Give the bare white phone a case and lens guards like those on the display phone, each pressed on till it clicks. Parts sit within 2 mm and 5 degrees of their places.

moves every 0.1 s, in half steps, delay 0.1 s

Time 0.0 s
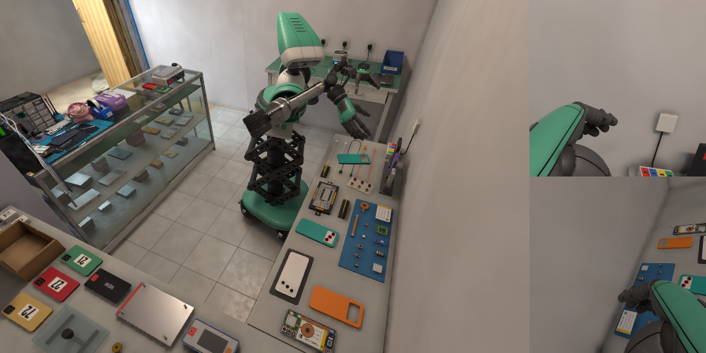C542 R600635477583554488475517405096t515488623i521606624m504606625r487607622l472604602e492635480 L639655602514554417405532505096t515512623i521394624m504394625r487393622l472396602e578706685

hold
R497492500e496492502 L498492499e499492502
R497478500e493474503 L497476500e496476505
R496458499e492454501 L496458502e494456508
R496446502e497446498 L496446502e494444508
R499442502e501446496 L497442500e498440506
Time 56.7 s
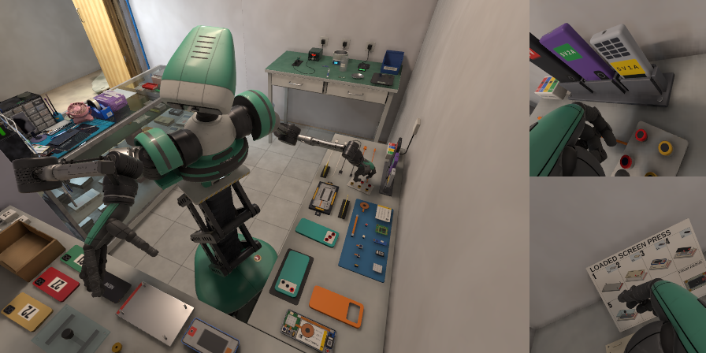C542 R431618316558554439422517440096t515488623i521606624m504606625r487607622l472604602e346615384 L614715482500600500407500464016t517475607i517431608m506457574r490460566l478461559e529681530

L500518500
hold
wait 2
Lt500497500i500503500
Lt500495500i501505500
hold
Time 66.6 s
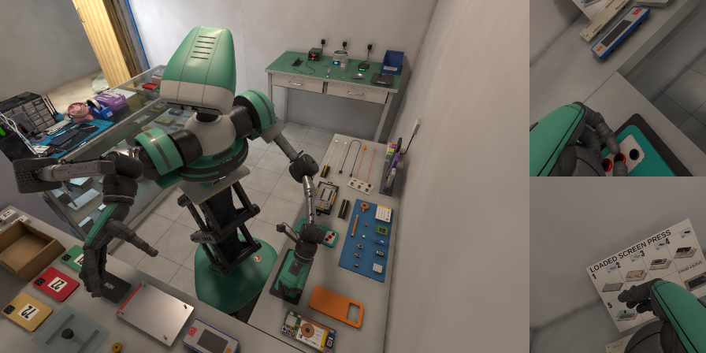C542 R431618316558554439422517440096t515488623i521606624m504606625r487607622l472604602e346615384 L518717354500600500556500583004t518467607i518442608m507455563r490457556l478458551e538673456

hold
L500500500t500498499i501503499
L500502500t500499500i500501500m500499500l500499500
L500504500t500501500i500499500m500499499r500500499
Lt500502500i499498500l500499499
L500500503t500503500i500497500l500500499
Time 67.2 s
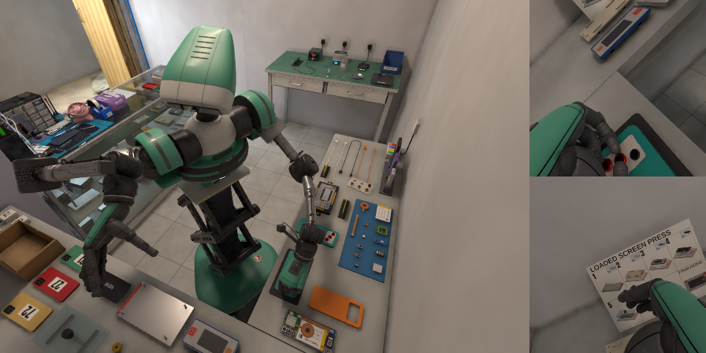C542 R431618316558554439422517440096t515488623i521606624m504606625r487607622l472604602e346615384 L518717353500600500555500583004t518467607i519442608m507455564r490457557l478458552e538673456

L500494503t500506500i499492499m500501504r500502502l500502502
L500488500t499507500i499491500m500500506r500501504l500501503
L500476500t499505500i499493500m500500506l501502506
L503464502498498499500m500500506r500501506l501501503
L518444516492494497500m500501505r500501505l500500502e530486527
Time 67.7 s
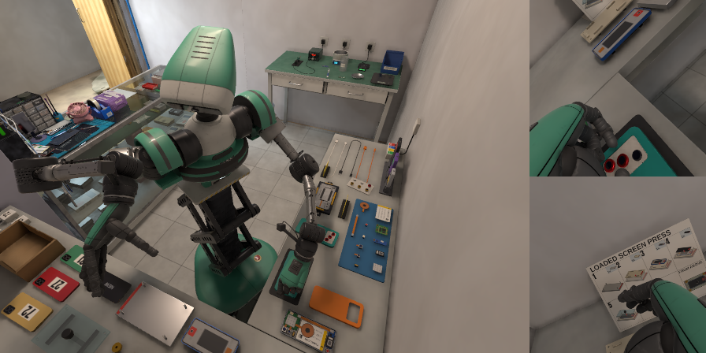C542 R431618316558554439422517440096t515488623i521606624m504606625r487607622l472604602e346615384 L518715354500600500556500583017t518475607i517432608m507455568r490459560l478459554e538673456

L534430532485488497500r500501505l500500502
L552422547478480496500m500501502r500500502
L562426557474474496500r500500501
L572442564467470494500l500500501
L576460569466466493500
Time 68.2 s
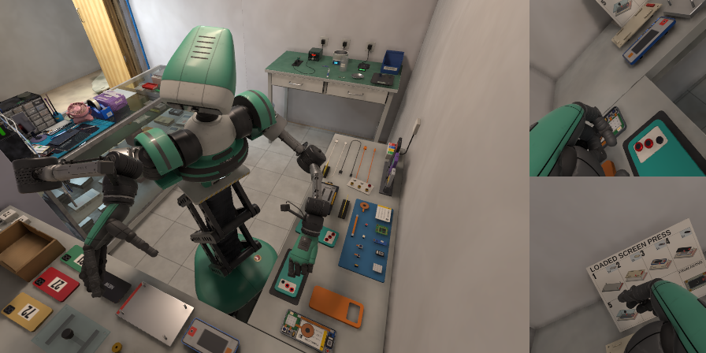C542 R431618316558554439422517440096t515488623i521606624m504606625r487607622l472604602e346615384 L528698362505599485544511589017t517476607i517431608m507456574r490460566l478460558e548671471

L578480573467460494500
L581492576472454497500l501500501
L583500577480450500500
L584500575486448505500
L581500573491446509500l500501501
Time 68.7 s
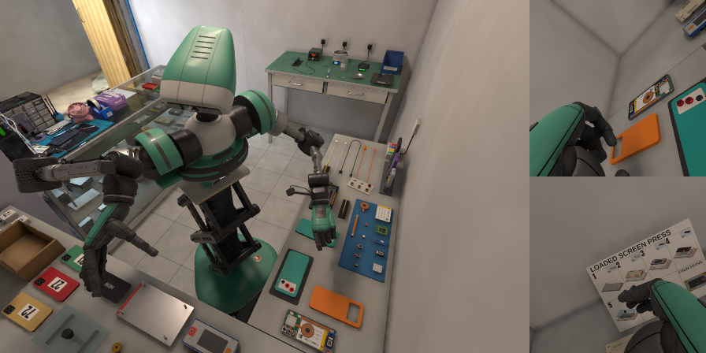C542 R431618316558554439422517440096t515488623i521606624m504606625r487607622l472604602e346615384 L549692380518592464511534593017t517476607i517431608m507457574r490460566l479460559e550673502

L579502572495446511500
L576502572495446511500
L573502573495446511500
L569502575495444511500
L569502575493444510500
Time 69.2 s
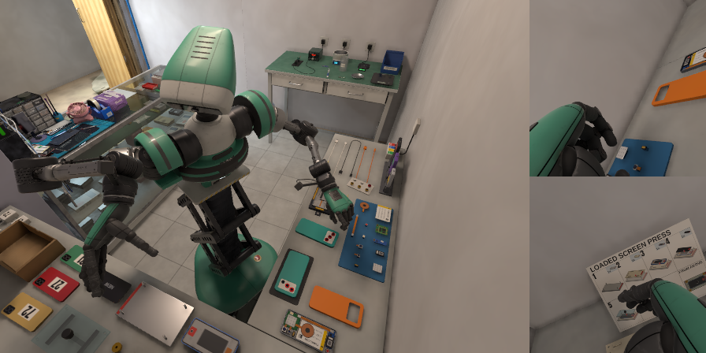C542 R431618316558554439422517440096t515488623i521606624m504606625r487607622l472604602e346615384 L568692399526591468465540585017t517476607i517431608m507457574r490460566l479461560e545672519

L567502575493444510500
L567504575493444510500
L564504578491444509500
L565504581491444509500
L565502584491444509500
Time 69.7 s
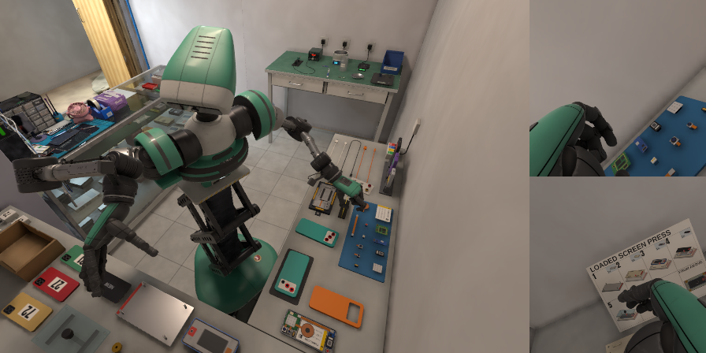C542 R431618316558554439422517440096t515488623i521606624m504606625r487607622l472604602e346615384 L585691418532591474427541555017t517476607i517431608m507457574r490460566l479461560e539673528

L565502588491442509500
L565504591494442508500
L565504594495444511500e485512504
L566504597498448516500e496504499
L566506597502450524500e509498491
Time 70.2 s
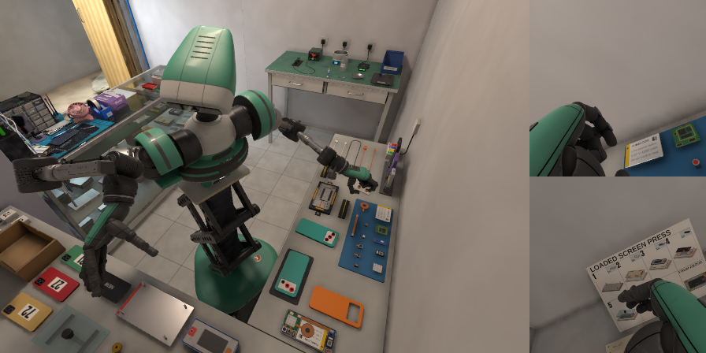C542 R431618316558554439422517440096t515488623i521606624m504606625r487607622l472604602e346615384 L601691441535592483408538512017t517476607i517431608m507457574r490460566l479461560e534676531

L564514596507454532500e519494484
L562524592508458537500
L557542588508464537500
L552558582508470533500
L539568565507478525500
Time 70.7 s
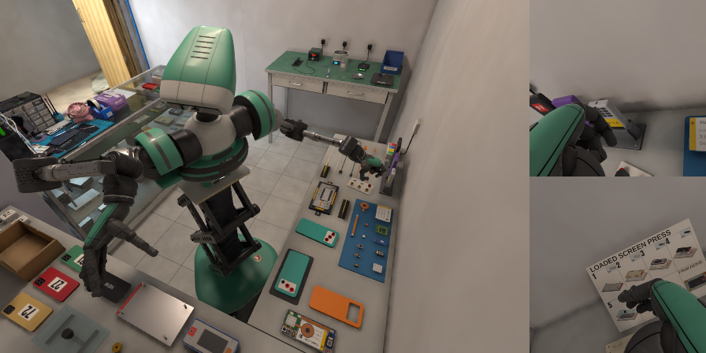C542 R431618316558554439422517440096t515488623i521606624m504606625r487607622l472604602e346615384 L616696465514599496404512476017t517476607i517431608m507457574r490460566l479461560e537675528

L529564545506484516500
L515540523501490508500
L506514509500496503500
hold
hold
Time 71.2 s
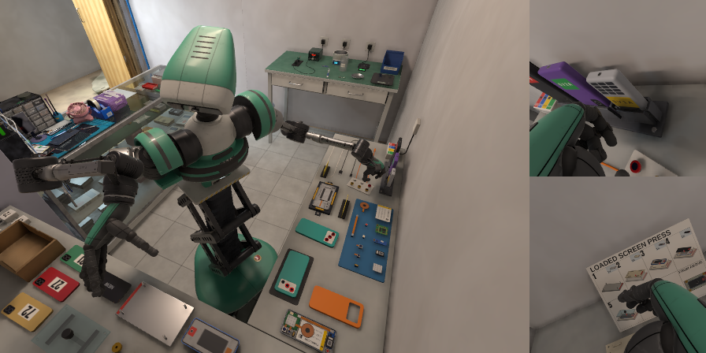C542 R431618316558554439422517440096t515488623i521606624m504606625r487607622l472604602e346615384 L622708476500600500407500464017t517476607i517431608m507457574r490460566l479461560e538676526

L498522499
L498542499
L497544500
L498528499e496502502
L498520499
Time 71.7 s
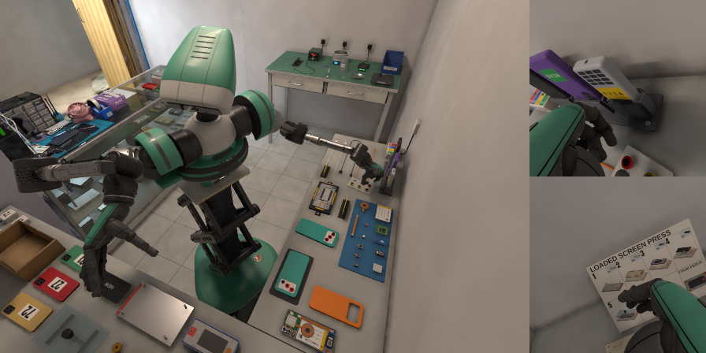C542 R431618316558554439422517440096t515488623i521606624m504606625r487607622l472604602e346615384 L621715476500600500407500464017t517476607i517431608m507457574r490460566l479461560e536677526

L500516500
hold
hold
L500500500
hold
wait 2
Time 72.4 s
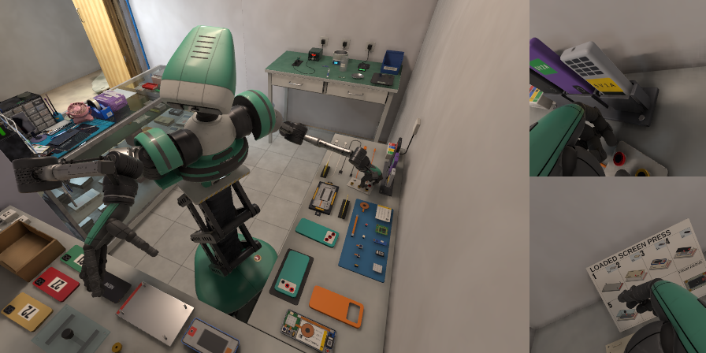C542 R431618316558554439422517440096t515488623i521606624m504606625r487607622l472604602e346615384 L621718475500600500407500464017t517476607i517431608m507457574r490460566l479461560e536678526

Lt500495500i500505500
hold
Li500505500
Lt500498500i501506500
Lt500498500i501506500
Li501506500
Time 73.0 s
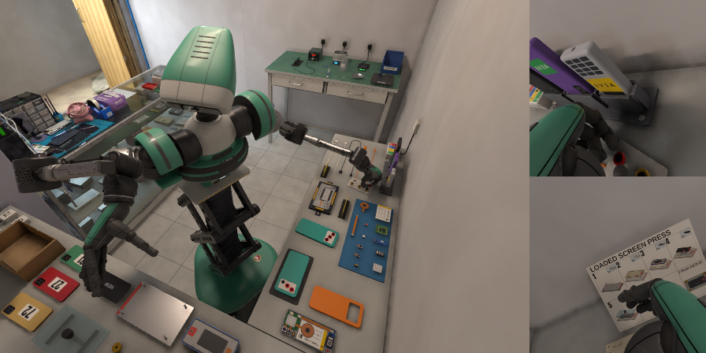C542 R431618316558554439422517440096t515488623i521606624m504606625r487607622l472604602e346615384 L621718475500600500407500464008t517470607i518439608m507457574r490460566l479461560e536678526

Lt500497500i500506500
Lt500496499i500501499
hold
Lt501498498i501504498l500500499
Lt501496498i502508497m500500497r500500498l501500497
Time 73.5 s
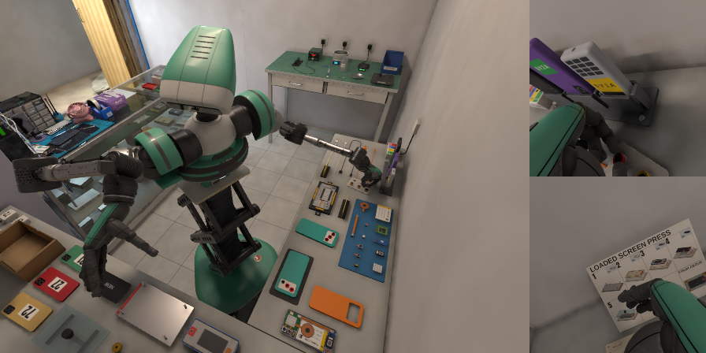C542 R431618316558554439422517440096t515488623i521606624m504606625r487607622l472604602e346615384 L621718475500600500407500464003t517467607i518441608m507457574r490460566l479461560e536678526

Lr500500497
L500496500t500498498i500505498m500500497r500500497
L500490500m500500497r500500497l500500497
L500484500m500500497r500500497
L500480500m500500497r500500497
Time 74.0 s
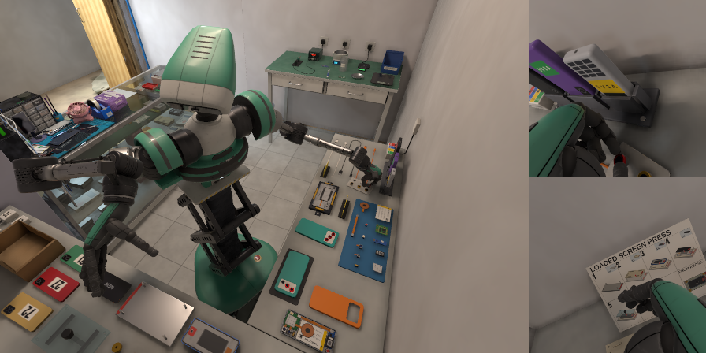C542 R431618316558554439422517440096t515488623i521606624m504606625r487607622l472604602e346615384 L621717475500600500407500464003t518468607i518443609m507457570r490460562l479461556e536677526

L500478500i501505497m500500497r500499498l500499498
L500474500
L500480500
L500488500m500499499r499499499l500499499
hold
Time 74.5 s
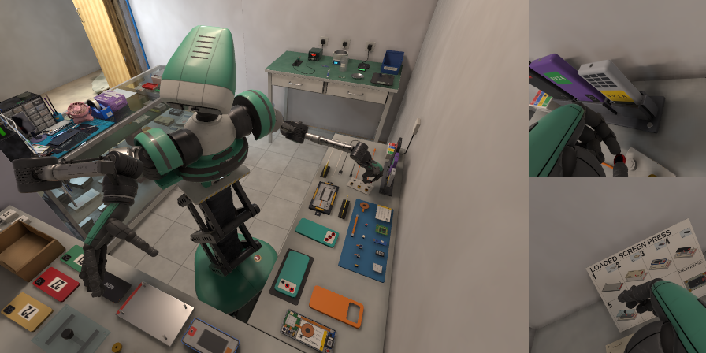C542 R431618316558554439422517440096t515488623i521606624m504606625r487607622l472604602e346615384 L621712475500600500407500464003t518468607i518443609m507456566r490459559l479460553e537676526

hold
hold
L484468471500510490500
L468436442497518480500
L456422424495524472500
L453430422494528471500t499497498i501506497m500500499r500499499e495496511
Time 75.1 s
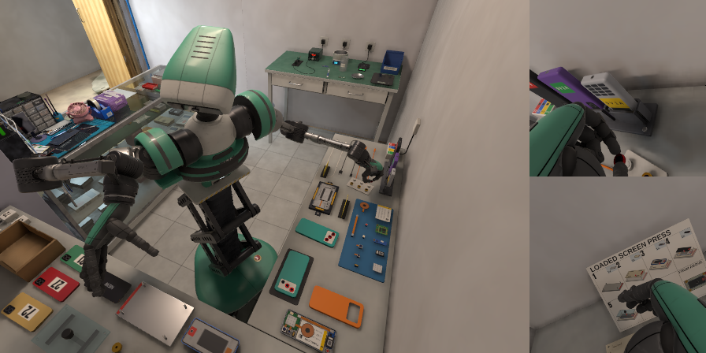C542 R431617316558554439422517440096t515488623i521606624m504606625r487607622l472604602e346615384 L619705470507600499405506470004t518468607i518443609m507456565r490459558l478459553e537676527

L449448417493534468500i501507496l500499499e491498513
L447464413492538467500t500495497m500500498r500499498e488502513
L443480407494542471500i501508495r500499498l500499499e489506509
L443488405498546476500t501494496i502509495e495502504
L441496404502550484500t500493496e504496498
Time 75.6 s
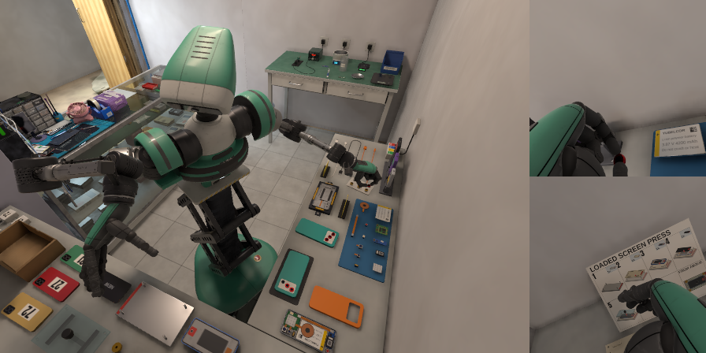C542 R431618316558554439422517440096t515488623i521606624m504606625r487607622l472604602e346615384 L607693448532594488405532498004t517468607i518443609m507456564r490458557l478458552e535676530

L442500406505552489500m500499499e514492495
L441502411507554493500l501500499
L442500414507554493500
L439500417509554491500
L438500421510554493500
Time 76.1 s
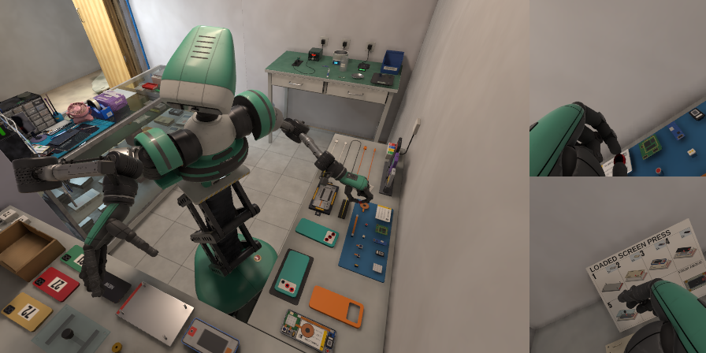C542 R431618316558554439422517440096t515488623i521606624m504606625r487607622l472604602e346615384 L592692423534591477418541541004t517468607i519443609m507455563r490457556l478458551e538675527

L438500426510554493500
L438500426509554491500
L435500429509556491500
L433500429507556493500
L430500433509554491500
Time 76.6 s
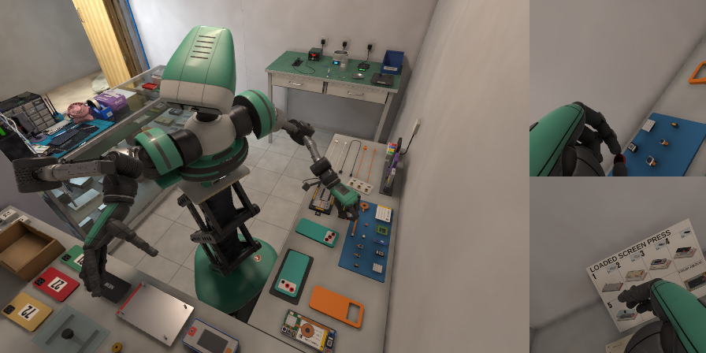C542 R431618316558554439422517440096t515488623i521606624m504606625r487607622l472604602e346615384 L576692403529591471450541577004t517468607i519443609m507455562r490457556l478458551e543673520

L427500433507554490500
L423500432507554490500
L420500433506554492500
L416500432507554493500
L413500432511552495500
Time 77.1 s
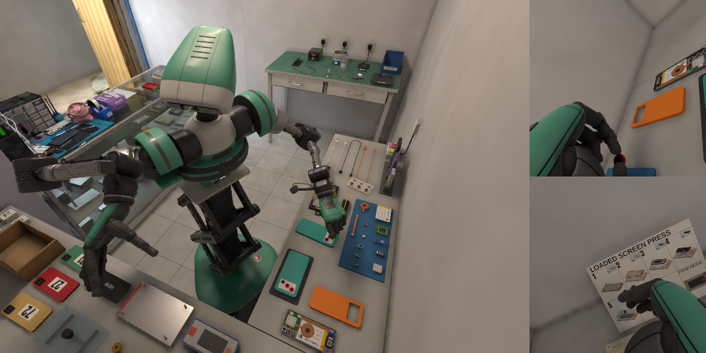C542 R431618316558554439422517440096t515488623i521606624m504606625r487607622l472604602e346615384 L558692387523591466490537592004t517468607i519443609m507455562r490457556l478458551e549673508

L413500432518550498500
L413502432525548503500
L414512435533544506500
L414524438534538507500
L416542442534532507500
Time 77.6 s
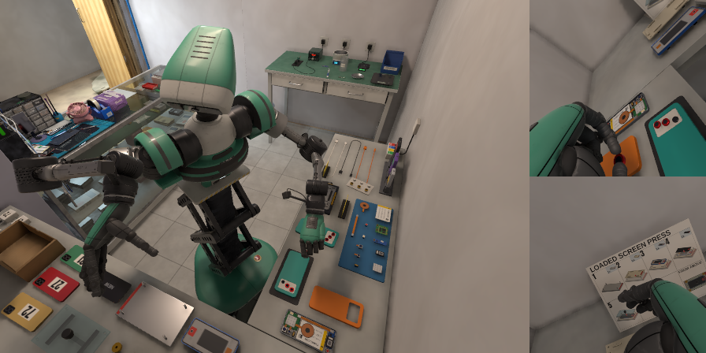C542 R431618316558554439422517440096t515488623i521606624m504606625r487607622l472604602e346615384 L533694369509597476535520592004t517468607i519443609m507455562r490457556l478458551e551671483

L423556447530528507500
L439564458523522506500
L457560471516514504500
L478538486
L492512497502502501500
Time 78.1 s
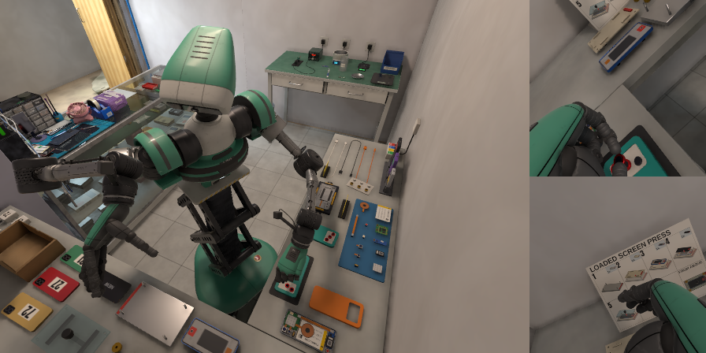C542 R431618315558554439422517440096t515488623i521606624m504606625r487607622l472604602e346615384 L515708357500600499554500584004t517468607i519443609m507455562r490457556l478458551e542671459

L502500501t502496496i501506496
Lt501498498i500505498
L500502500m500501501r500500501l500501501
L501516498m500501502
L503530500i501505497l500501502
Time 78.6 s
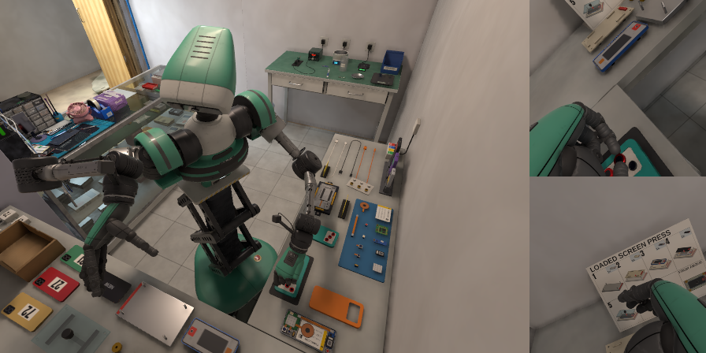C542 R431618316558554439422517440096t515488623i521606624m504606625r487607622l472604602e346615384 L515710357500600500555500583004t518467607i518442609m507455563r490457556l478458551e541671458

L502532501
L502522501
L500510500
hold
hold
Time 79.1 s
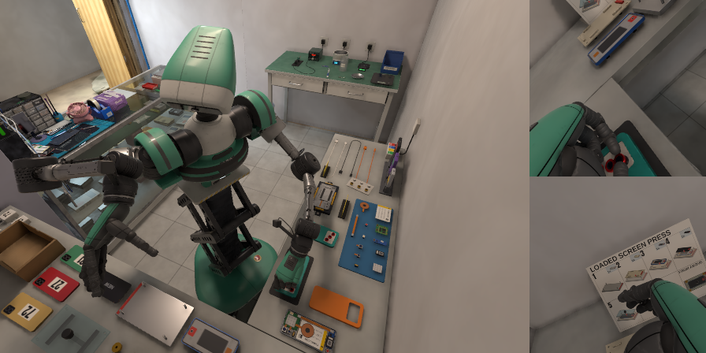C542 R431618316558554439422517440096t515488623i521606624m504606625r487607622l472604602e346615384 L515716357500600500555500583003t518468607i518442609m507456564r490457557l478459553e540673459

hold
L500504500
L499508502
L499510502
hold
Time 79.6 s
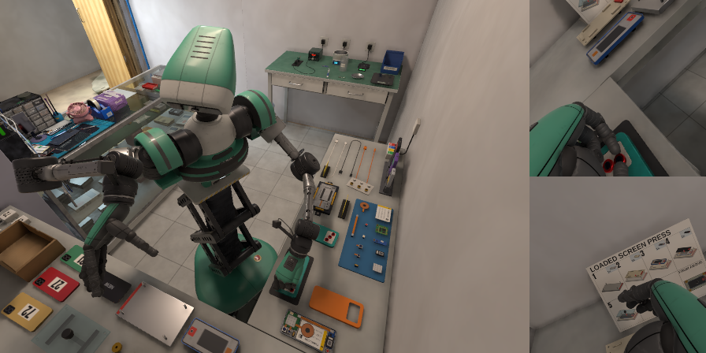C542 R431618316558554439422517440096t515488623i521606624m504606625r487607622l472604602e346615384 L515717357500600500555500583003t518467607i518442609m507456564r490457557l478459553e540674459

L500504500
hold
hold
L502506501t499498498m500500501r500500501l501500500
L500514500
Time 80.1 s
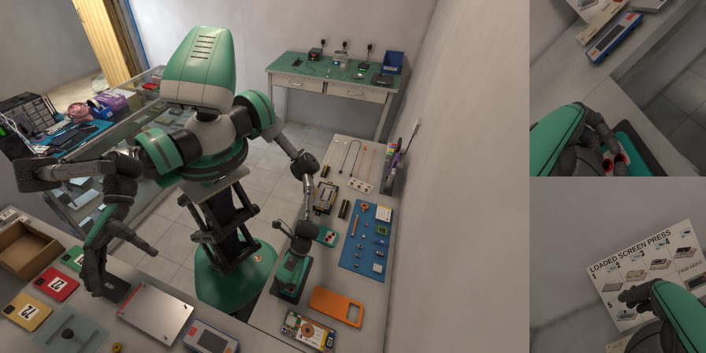C542 R431618316558554439422517440096t515488623i521606624m504606625r487607622l472604602e346615384 L515717357500600500555500583004t518468607i518442609m507456564r490457557l478459553e540674459

L500520500
L502524501t499497497i501506497m500500499r500500499
L502524501i501507497l500499499
Lt499496498m500500498r500500498
Lt500495498i502509497
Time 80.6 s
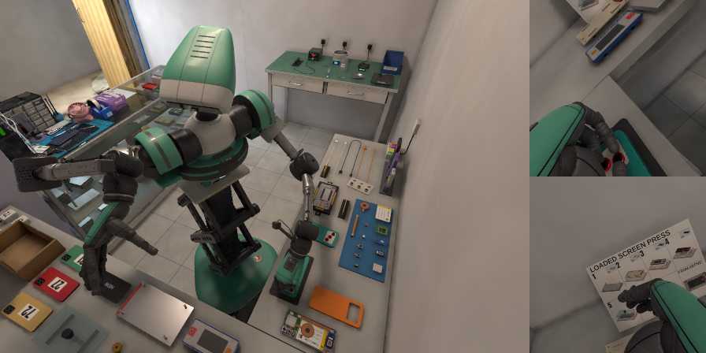C542 R430617316558554439422517440096t515488623i521606624m504606625r487607622l472604602e346614384 L515718357500600499555501583004t518467606i518441607m507456564r490457557l478459552e539674459

Lt500494498i502510497m500499499l500500499
hold
L499514502t500494497
L499508502
L502502501
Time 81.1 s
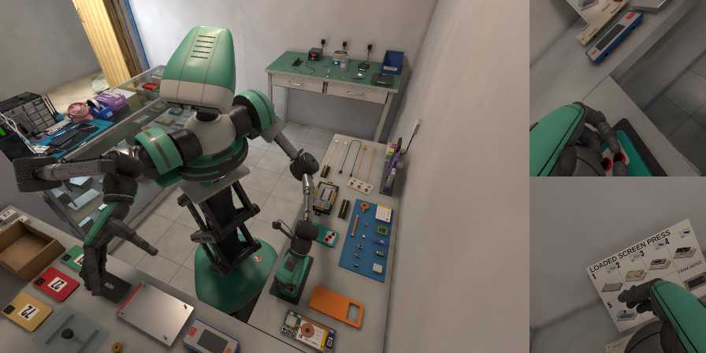C542 R430617316558554439422517440096t515488623i521606624m504606625r487607622l472604602e346615384 L515718357500600499555501583004t518467606i519442608m507455563r490457556l478458551e539674459

L502498501
L499496502
L499492502
Lt500496497i501507496e507492500
Lt500498497i500505497
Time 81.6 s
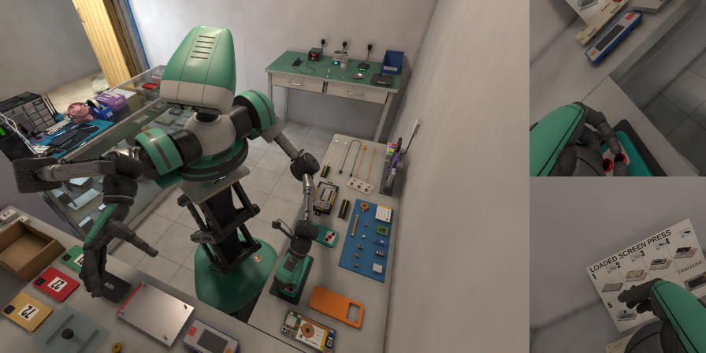C542 R431618316558554439422517440096t515488623i521606624m504606625r487607622l472604602e346615384 L514717357500600500555500583004t518468607i519443609m507455563r490457556l478458551e540674459

Lm500501501r500500501l501500501
hold
Lt500498498i501504498
L502500501t500499499i501501499m500499500l500500499
L502502501t500501500i500499500m500499499r500500499
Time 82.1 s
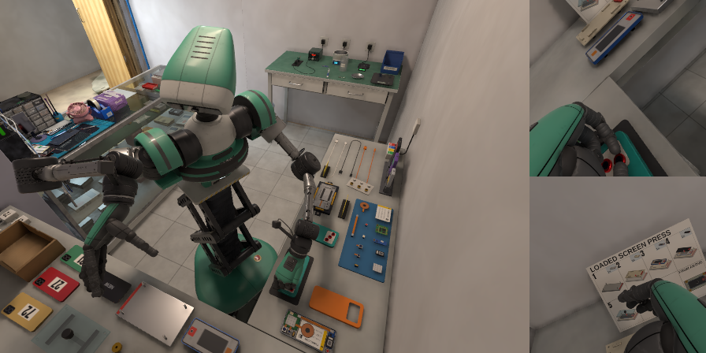C542 R431618316558554439422517440096t515488623i521606624m504606625r487607622l472604602e346615384 L515717357500600500555500583004t518468607i519443608m507456564r490457557l479458552e540673459

L500504500
L500500500t500503500i500498500
L500498500t499505501i499493500m500501503r500501502l500501501
L500492500t499509501i499489499m500502507r500503503l501502505
L500484500t499505500i498491499m500502507r500502506l500501504
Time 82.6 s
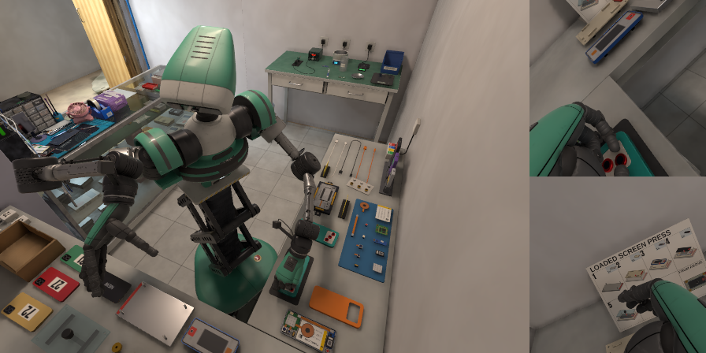C542 R431618316558554439422517440096t515488623i521606624m504606625r487607622l472604602e346615384 L515717357500600500555500583010t518472607i518438608m507455565r490458557l478459551e540673459

L500476500m500501507r500501504l500501503
L500470500r500500503l500500502
L499468502t500499499m499499503r500500502
L499476502r500500502l501500502
Lm500500501r500500502
